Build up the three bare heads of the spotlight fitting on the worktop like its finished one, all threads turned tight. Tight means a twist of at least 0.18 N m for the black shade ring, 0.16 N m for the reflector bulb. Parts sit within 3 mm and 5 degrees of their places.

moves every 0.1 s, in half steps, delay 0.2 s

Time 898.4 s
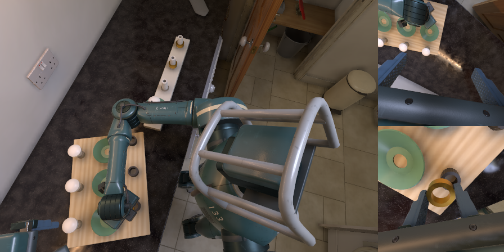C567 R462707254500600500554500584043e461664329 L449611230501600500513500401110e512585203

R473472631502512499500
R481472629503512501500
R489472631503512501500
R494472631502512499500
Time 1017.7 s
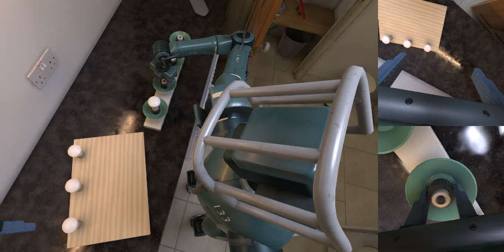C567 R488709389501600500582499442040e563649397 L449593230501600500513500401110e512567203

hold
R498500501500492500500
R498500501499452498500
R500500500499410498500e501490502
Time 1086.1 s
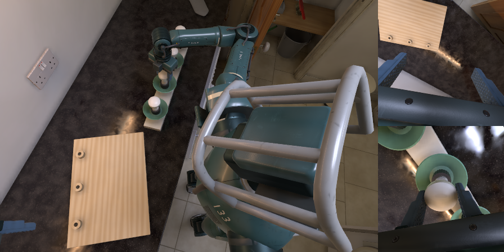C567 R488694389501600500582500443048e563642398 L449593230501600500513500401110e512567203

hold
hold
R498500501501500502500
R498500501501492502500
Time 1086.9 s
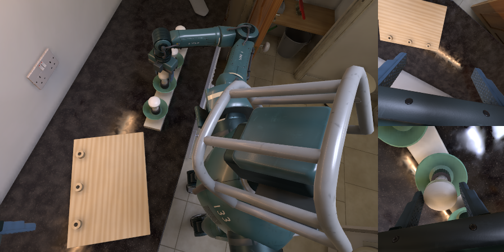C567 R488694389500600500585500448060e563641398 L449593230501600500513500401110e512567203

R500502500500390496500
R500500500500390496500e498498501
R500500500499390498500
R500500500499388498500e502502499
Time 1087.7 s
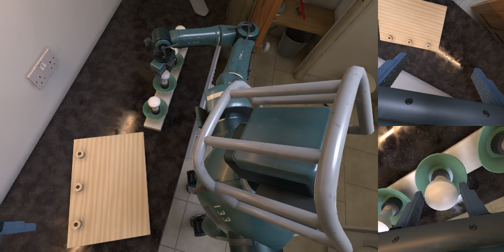C567 R488694389500600500552500585060e563640398 L449593230501600500513500401110e512567203

R500500500499388498500e502502499
R500500500501390497500
R500500500501390497500e500498500
R500500500500390496500
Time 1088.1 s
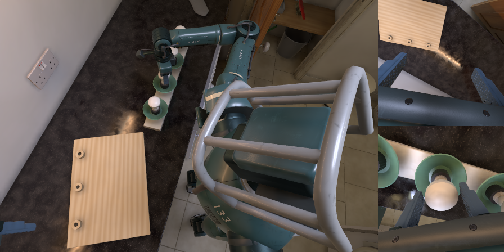C567 R488694389500600500474500596060e563639398 L449593230501600500513500401110e512568203

R500500500500390496500e498500501
R500500500501390497500
R500500500499390498500e502502499
R502500499499388498500
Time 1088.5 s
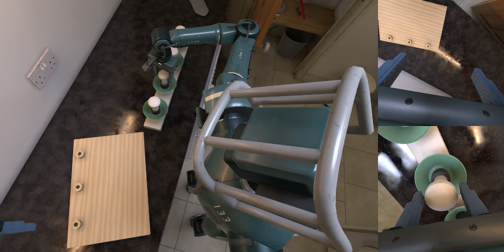C567 R488694389500600500408500538060e563638398 L449593230501600500513500401110e512567203

R500500500501388497500e500498500
R500500500501392497500
R500500500501408497500e496498500
R500500500501428497486
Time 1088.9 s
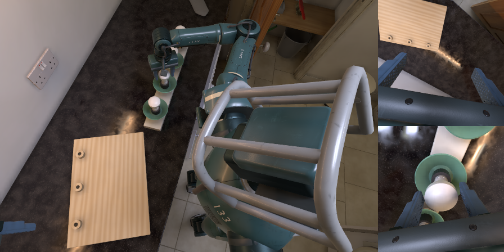C567 R488694389500600500405500469060e563638398 L449593230501600500513500401110e512567203

R500500500499460498500
R500500500500486500500
hold
R498500501500508500500
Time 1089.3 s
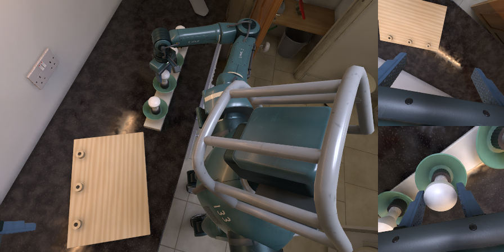C567 R489694389501600500442500419049e563637398 L449593230501600500513500401110e512567203

R498500501498546501497e500506500
R497500499499586503500
R498500501500608504500e499508498
R498500501500610504500
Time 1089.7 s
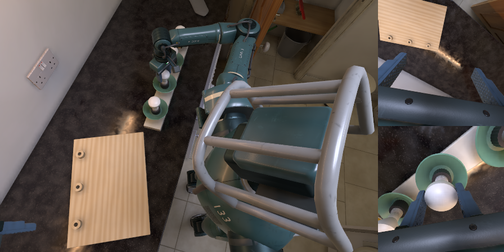C567 R489694389501600500432500426048e563637398 L449593230501600500513500401110e512567203

R498500501500610504500
R500500500500612504500e502502499
R500500500500612504500
R500500500500612504500e504510498
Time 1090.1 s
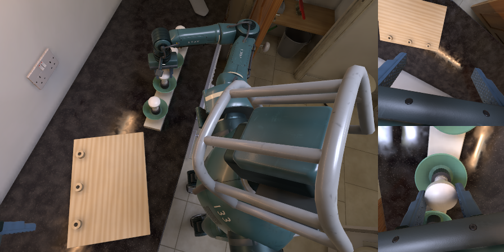C567 R488694389501600500401501486048e563638398 L449593230501600500513500401110e512567203

R500500500500610504500
R500500500500610504500e504508498
R502500499502612504500
R502500499502610504500
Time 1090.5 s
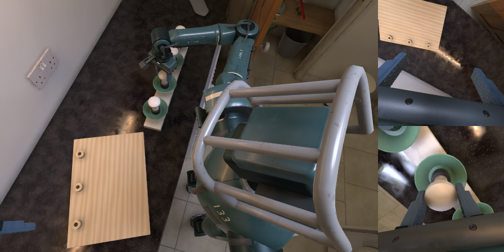C567 R488694389501600500422501562048e562639398 L449593230501600500513500401110e512567203

R502500499502610504500e506504499
R502500499502610504500
R502500499502612504500e506506499
R504500498501610502500
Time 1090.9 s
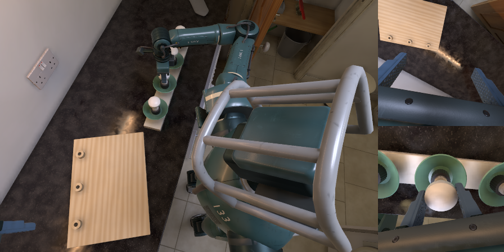C567 R488694389501600500492501600048e563639398 L449593230501600500513500401110e512567203

R504500498499610503500e504506498
R503500496499612503500
R503500496499610503500e502504499
R503500496499610503500
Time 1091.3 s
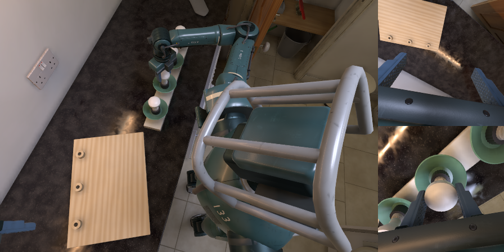C567 R488694389500600500567500574048e563640398 L449593230501600500513500401110e512567203

R501500497499610503500e502508499
R501500497499608503500
R500500496500592504500e499508498
R500500496500572504500
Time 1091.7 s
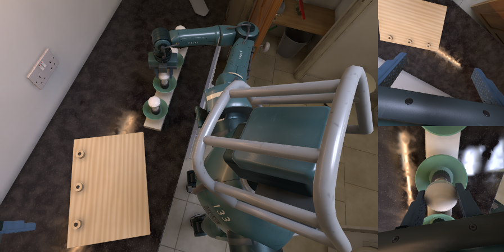C567 R488695389501600500600499492048e563641398 L449593230501600500513500401110e512567203

R500500496499540503500
hold
hold
hold
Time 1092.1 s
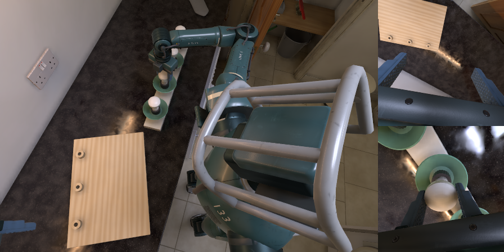C567 R488695389501600500582500443048e563642398 L449593231501600500513500401110e512567203

R499500498500500500512
hold
hold
hold
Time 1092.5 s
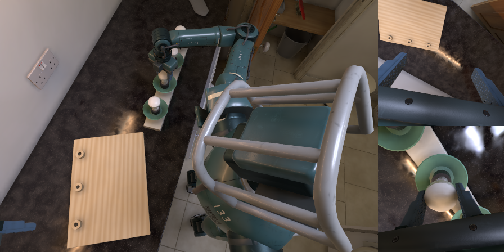C567 R488695389501600500582500442049e563642398 L449593230501600500513500401110e512567203

R500500500500474500500
R500500500500428500500e502498499
R499498498499396498500e500500500
R500498500501386497500
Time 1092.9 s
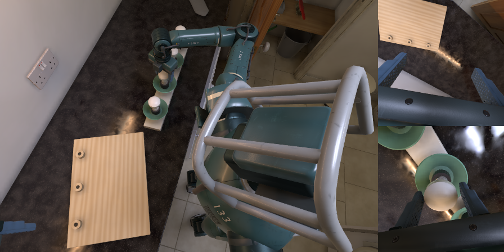C567 R488695389501600500585500448060e563641398 L449593230501600500513500401110e512567203

R500500500501384497500e500498500
R502502499501384497500
R500500500499384498500e497498499
R500500500500384496500
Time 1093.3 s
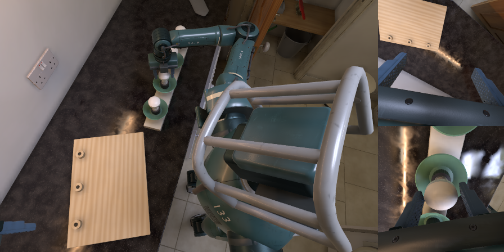C567 R488695389500600500597500525060e563641398 L449593230501600500513500401110e512568203

R500500500501384497500e500498500
R500500500501384497500
R500500500499384498500e502500499
R500500500498384496500
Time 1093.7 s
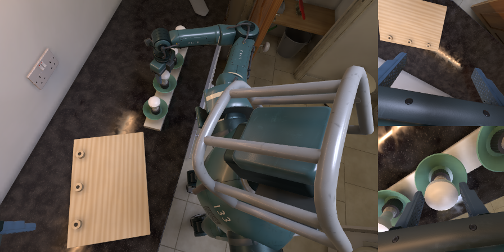C567 R488695389500600500545500589060e563640398 L449593230501600500513500401110e512568203

R500500500501384497500e500496500
R500500500501382497500e500500500
R500500500501384497500
R500500500501384497500e500496500
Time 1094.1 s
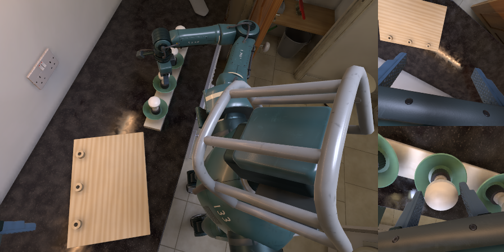C567 R488695389500600500463500593060e563639398 L449593230501600500513500401110e512567203

R500500500500394496500
R500500500499410498500e502500499
R500500500499440498486
R500500500500472500500
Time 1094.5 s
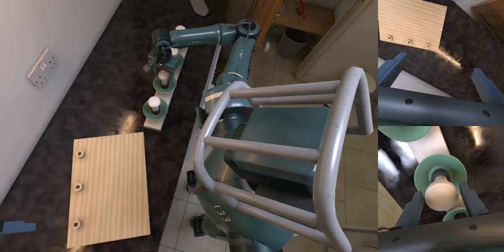C567 R488695389500600500406500535060e563638398 L449593230501600500513500401110e512568204

hold
hold
R500500500500526500500
R500500500501570502497e500506500
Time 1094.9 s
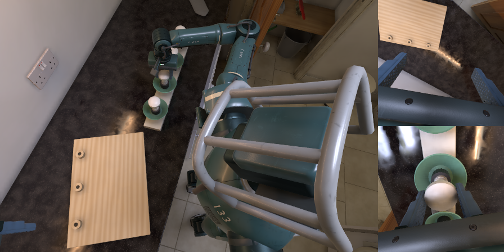C567 R488695389500600500400500509049e563638398 L449593230501600500513500401110e512567203

R500500500499602503500
R500500500499614503500e500504500
R500500500500616504500
R502500499502616504500e506506499
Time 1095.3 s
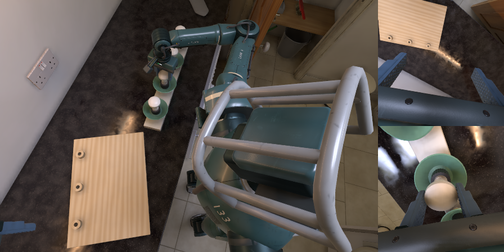C567 R488695389500600500408500540049e563638398 L449593230501600500513500401110e512568203

R502500499502616504500
R502500499502616504500e504510498
R502500499502616504500
R502500499502616504500
